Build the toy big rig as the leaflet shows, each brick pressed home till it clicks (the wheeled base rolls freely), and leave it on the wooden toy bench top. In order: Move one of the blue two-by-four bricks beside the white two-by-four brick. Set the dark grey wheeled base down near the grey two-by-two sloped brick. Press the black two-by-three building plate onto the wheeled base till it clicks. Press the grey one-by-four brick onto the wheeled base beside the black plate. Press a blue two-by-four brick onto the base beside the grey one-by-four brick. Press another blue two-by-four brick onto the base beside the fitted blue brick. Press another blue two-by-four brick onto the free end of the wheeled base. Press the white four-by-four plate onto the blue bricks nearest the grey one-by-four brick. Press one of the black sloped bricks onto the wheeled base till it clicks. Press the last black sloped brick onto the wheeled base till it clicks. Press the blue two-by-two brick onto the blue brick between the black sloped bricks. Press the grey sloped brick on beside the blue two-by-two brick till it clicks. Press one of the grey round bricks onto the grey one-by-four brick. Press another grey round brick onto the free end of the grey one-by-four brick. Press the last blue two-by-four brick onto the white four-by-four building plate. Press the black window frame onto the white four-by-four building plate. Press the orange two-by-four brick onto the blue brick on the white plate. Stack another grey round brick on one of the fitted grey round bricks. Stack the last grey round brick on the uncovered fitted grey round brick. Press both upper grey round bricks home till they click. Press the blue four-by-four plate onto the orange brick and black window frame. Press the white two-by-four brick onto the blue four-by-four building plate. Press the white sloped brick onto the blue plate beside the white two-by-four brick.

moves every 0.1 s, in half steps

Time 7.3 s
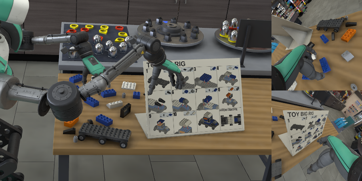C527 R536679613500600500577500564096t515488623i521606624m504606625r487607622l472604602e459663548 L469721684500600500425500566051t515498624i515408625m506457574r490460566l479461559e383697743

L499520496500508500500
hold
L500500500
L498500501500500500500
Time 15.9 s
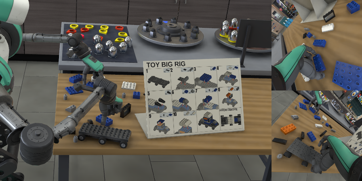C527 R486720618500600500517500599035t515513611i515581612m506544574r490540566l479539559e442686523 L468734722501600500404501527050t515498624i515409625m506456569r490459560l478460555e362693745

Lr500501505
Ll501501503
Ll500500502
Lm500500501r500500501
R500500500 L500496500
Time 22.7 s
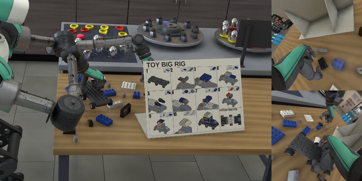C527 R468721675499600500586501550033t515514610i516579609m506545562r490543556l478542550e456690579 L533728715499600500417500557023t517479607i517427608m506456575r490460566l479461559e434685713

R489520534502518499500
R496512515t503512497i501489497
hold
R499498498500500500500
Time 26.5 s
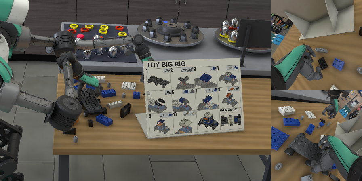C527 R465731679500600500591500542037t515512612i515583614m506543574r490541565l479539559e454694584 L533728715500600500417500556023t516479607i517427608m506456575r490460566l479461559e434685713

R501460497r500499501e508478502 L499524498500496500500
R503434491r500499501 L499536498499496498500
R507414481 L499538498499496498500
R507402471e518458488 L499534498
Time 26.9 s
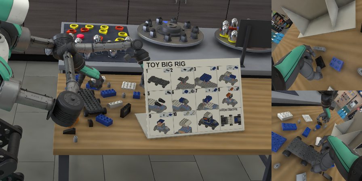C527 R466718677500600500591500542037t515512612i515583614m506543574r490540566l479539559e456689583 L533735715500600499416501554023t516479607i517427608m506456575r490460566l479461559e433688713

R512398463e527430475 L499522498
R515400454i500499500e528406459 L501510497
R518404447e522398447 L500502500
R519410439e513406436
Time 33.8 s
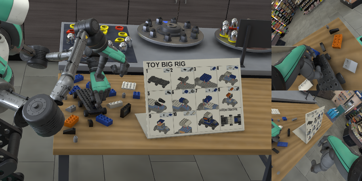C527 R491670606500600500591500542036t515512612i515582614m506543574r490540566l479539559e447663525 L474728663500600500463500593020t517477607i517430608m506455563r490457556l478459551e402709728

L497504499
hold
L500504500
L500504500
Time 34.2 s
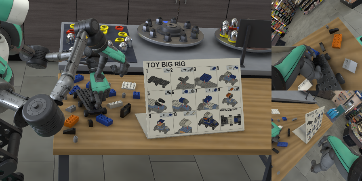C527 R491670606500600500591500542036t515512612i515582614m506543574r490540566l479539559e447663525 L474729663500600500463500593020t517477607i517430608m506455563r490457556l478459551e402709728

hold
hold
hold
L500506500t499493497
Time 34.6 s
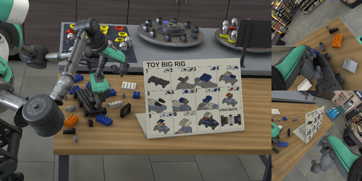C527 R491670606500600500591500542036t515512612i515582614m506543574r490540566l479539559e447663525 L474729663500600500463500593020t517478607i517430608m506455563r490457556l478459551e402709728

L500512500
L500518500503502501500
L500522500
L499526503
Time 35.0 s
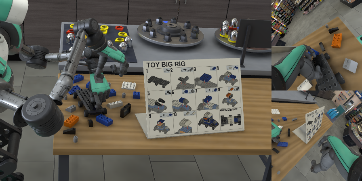C527 R490669606500600500591500542036t515512612i515582614m506543574r490540566l479539559e447662525 L474730663500600501463499593020t516477606i517430606m506455563r490457556l478459551e402710728

L499530503502500503500t501493499i501508499
L499530503506500506500
L499530503509500506500
L498530504505500504500
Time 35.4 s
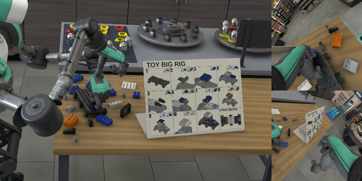C527 R490670606500600500591500542036t515512612i515582614m506543574r490540566l479539559e447663525 L474730663499600503463497593020t516477605i517429605m506455563r490457556l478459551e403709727

L499530506501500502500
L499530506498500501500
hold
hold
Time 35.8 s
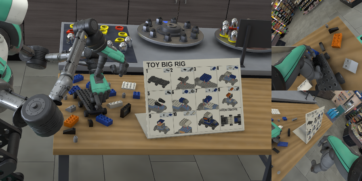C527 R490669606500600500591500542036t515512612i515582614m506543574r490540566l479539559e447663525 L474730663501600501463499593020t516477605i517429605m506455563r490457556l478459551e402710728

hold
L498534504
L498538504503500505500
L499540506503500512500
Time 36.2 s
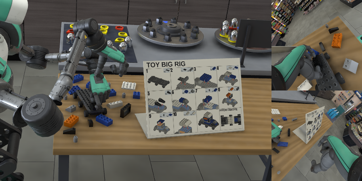C527 R490669606500600500591500542036t515512612i515582614m506543574r490540566l479539559e447663525 L474730663501600501463499593020t516477605i517429605m506455563r490457556l478459551e402710727

L498538504501500516500
L498538504503500508500
L498538504504500495500
hold
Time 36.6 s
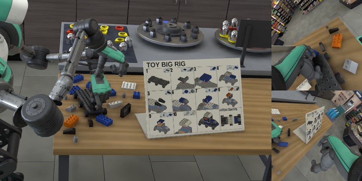C527 R490669606500600500591500542036t515512612i515582614m506543574r490540566l479539559e447663525 L474730662499600501463499593020t516477605i517429604m506455563r490457556l478459551e403710727

hold
hold
hold
L498528504
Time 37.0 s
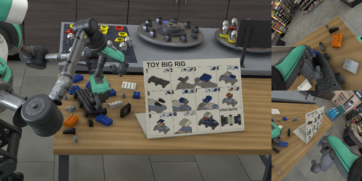C527 R490669606500600500591500542036t515512612i515582614m506543574r490540566l479539559e447663525 L474730663500600501463499593020t516477605i517429605m506455563r490457556l478459551e402710727

L498518504
L498510504
L499504503t501495499i501506500
L498498501t500498499i501502499
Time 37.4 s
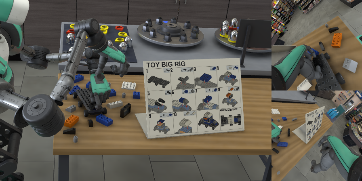C527 R491670606500600500591500542036t515512612i515582614m506543574r490540566l479539559e447663525 L474730663499600502463498593020t517478606i517430607m506455563r490457556l478459551e403710728

L500498500t499500499i500499499
L500496500t499501499i500498498
hold
L500496500
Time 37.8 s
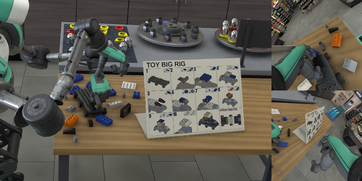C527 R491669606500600500591500542036t515512612i515582614m506543574r490540566l479539559e447662525 L474730663499600502463497593022t516478606i517428605m506455563r490457556l478459551e403709728

Lt500501500i500499501m500501503r500501502l500501502
Li499499502m500501506r500504503l501503503
Lt500501501i499499502r500501505l500502505
Lt500501501i499499502m500500506r500501503l500501503
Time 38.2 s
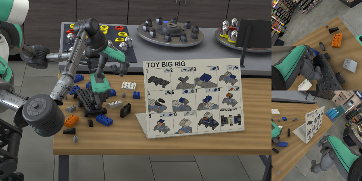C527 R491669606500600500591500542036t515512612i515582614m506543574r490540566l479539559e447662525 L474729663499600502463497593023t516479606i517427607m506456568r490460559l478461554e403709728

Li500499501m500500505r500499505l500500502
Lt501497500i500502500m500500505r500501506l501500504
L498490501499498498500t501491500i501508500
L497480499495498496500t501493500i500502500
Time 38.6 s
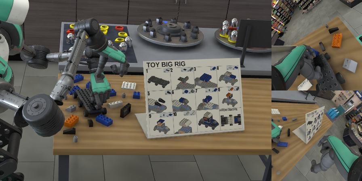C527 R491670606500600500591500542036t515512612i515582614m506543574r490540566l479539559e447663525 L474729663499600502463498593020t517477606i517429607m506456574r490460565l479461558e403709728

L497478499492496496500t500493498i501507498m500500498r500500499l500499500
L497482499492496496500t500501500i500503500m500500501r499500500l500500501
L498490501496496498500t500501500i500504500m500500501r499500500
Lt500501501i500503501m500500501r500500501l500500501
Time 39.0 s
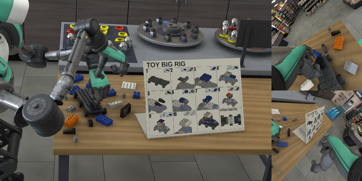C527 R491670606500600500591500542036t515512612i515582614m506543574r490540566l479539559e447663525 L474725663502600498460503592013t517473606i517434607m506457574r490460566l479461560e401709729

Lt500497500
Lt500498500
Lt501490496i502509496m500500498r500500498l501500498
Lt500499500i500501500m500500501r500500499l501500500
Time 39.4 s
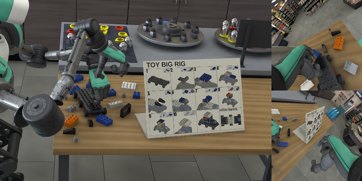C527 R491670606500600500591500542036t515512612i515582614m506543574r490540566l479539559e447663525 L474725663502600498460503592008t517470606i518438607m506457574r490460566l478461560e401709729

L499502498t501497499i501503499m500499500l500500499
L502516499t500503502i499496502m500500501r500500501l500500501
L505530497
L503528498499500498500
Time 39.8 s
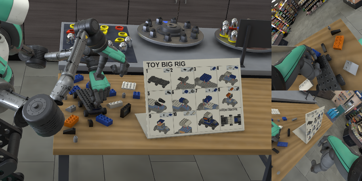C527 R491670606500600500591500542036t515512612i515582614m506543574r490540566l479539559e447663525 L474728663502600498460503592006t518468606i518438607m506456574r490460566l479461559e401710728

L502516499
L500512500
L500518500
L499522503t500502502
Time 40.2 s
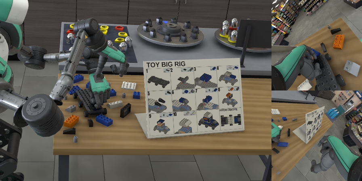C527 R490669606500600500591500542036t515512612i515582614m506543574r490540566l479539559e447662525 L475730662503600497460504592006t518468605i518437606m506457574r490460566l479461560e400710728

L499526503
L498528501i500500502
L498532501i500499501
L497538502t500499502i500502500m500500499r500500499l500500499
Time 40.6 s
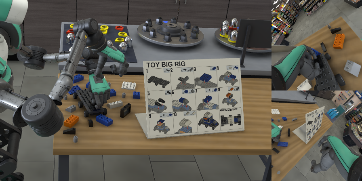C527 R490669606500600500591500542036t515512612i515582614m506543574r490540566l479539559e447663525 L475730662504600497460505591006t518467603i518436606m506457574r490460566l479461560e399711728

L498542504t501496501i501505499m500500497r500500497l501500497
L498542504t501493500i502509498
Lt501491499i502512497m500500497r500500497
L495538503502502506500t500493500i501508500m500500497r500500497l501500497
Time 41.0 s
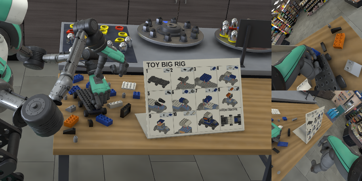C527 R490670606500600500591500542036t515512612i515582614m506543574r490540566l479539559e447663525 L475731662505600496460505591000t519462601i519441603m506457571r490460563l479461557e399711728

Lt499496501i500505501m500500497
Lt499500503i500502502m500500497r500500497
Lt498504505i499499504m500500497r500500497l500500498
Lt498506505i499497505m500500497l500500498
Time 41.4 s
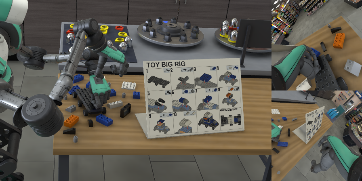C527 R490670606500600500591500542036t515512612i515582614m506543574r490540566l479539559e447663525 L475731662504600496460505591000t520459599i520444601m506457567r490460560l479461554e399711728

L496534501t498508506i499496506m500500497r500499498l500499498
L496528501i499495506m500499499
L494518502t498509506m500499501r499498500l500499501
L494508502t498508506i498494506m500500503r499499502l500500502
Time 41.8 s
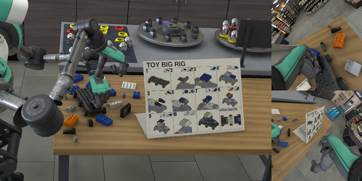C527 R490670606500600500591500542036t515512612i515582614m506543574r490540566l479539559e447663525 L475731663503600497460504591000t520460600i520444602m506456565r490459558l479460553e400711728

R503500501 L496498501t498508506m500500504r500500503l500500503
L496488501t498507505m500501504r500500503l500501503
L497478499i499496503m500500507r500501506l500501505
L500480500t499504502
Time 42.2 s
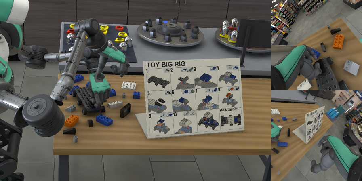C527 R491670606500600500591500542036t515512612i515582614m506543574r490540566l479539559e447663525 L475728663502600497460503592005t518467606i518438608m506457570r490459562l478461556e400710728

L500490500m500500503r500501503
Lm500500501r500500501
hold
Lt500499500
Lt500501502i499497503
Lt501509510i498487512
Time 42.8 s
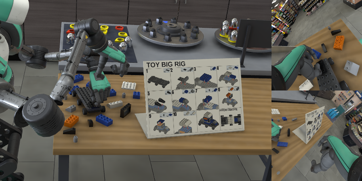C527 R491670606500600500591500542036t515512612i515582614m506543574r490540566l479539559e447663525 L475727663502600497460504592008t517469607i518437609m507457574r490460566l478461559e401710728

Lt500525517i497471517
Lt499535515i499463512
Lt497533508i500474504
Lt496526501i501485498
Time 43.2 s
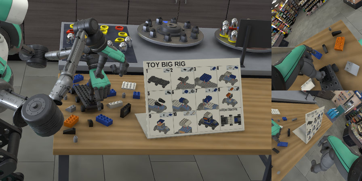C527 R490669606500600500591500542036t515512612i515582614m506543574r490540566l479539559e447662525 L474725663502600498460503592061t518504625i515399625m507457574r490460566l478461559e402709728

Lt498510498
Lt497502499
Lt496498500
Lt495495501
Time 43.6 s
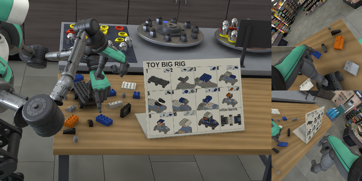C527 R491670606500600500591500542036t515512612i515582614m506543574r490540566l479539559e447663525 L474726663501600498460502592079t518519621i515394624m507457574r490460566l478461559e402709728

Lt495493502
L504506502497498499500t497485504i500504501
L512502507497494499500t498484504i500509502
L524496515496486498500t498485503i500511501
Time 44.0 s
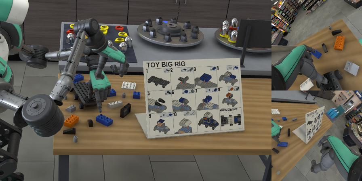C527 R490669606500600500591500542036t515512612i515582614m506543574r490540566l479539559e447663525 L475726663501600499458502591070t519512623i515398625m507457574r490460566l478461559e402709728

L542494523496478498500
L554494531497472499500t494493500i499505500
L558492533497468499500t496495500
L559490535497464499500t499495501i500507501
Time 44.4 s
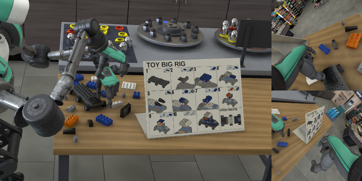C527 R491670606500600500591500542036t515512612i515582614m506543574r490540566l479539559e447663525 L485724669501600498441503581053t515500624i515407625m507457574r490460566l478461559e404708728

L561492534500464500500t500487501i501515501m500500497r500499498l501500498
L562494535500464500500t500499500i501500500m500500501r500500501l501500500
L561496534500464500500t500502499i500495499r500500501
L562498535500462500500
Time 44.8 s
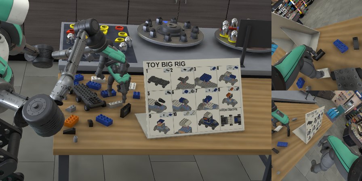C527 R491670606500600500591500542036t515512612i515582614m506543574r490540566l479539559e447663525 L498723676501600497422503563046t515495625i516412626m507457574r490460566l479461559e409707726

L561498534502464499500l500500501
L561498534502464499500
L562498535500464500500
L562500535500464500500
